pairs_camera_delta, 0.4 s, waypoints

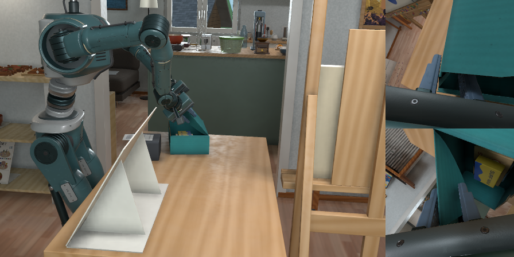R -11 -46 1751, 46 36 81, -74 66 13, 27. L -24 -92 1913, 53 69 -49, -73 67 13, 27. Base. Camera 590, 2 -96 -28

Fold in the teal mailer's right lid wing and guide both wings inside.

R: position x=+9 y=-6 z=-5 rotation rx=-0.7 ry=-2.5 rz=+8.6 grip=+12 | L: position x=+9 y=-9 z=+3 rotation rx=-0.9 ry=-2.7 rz=+8.9 grip=+12
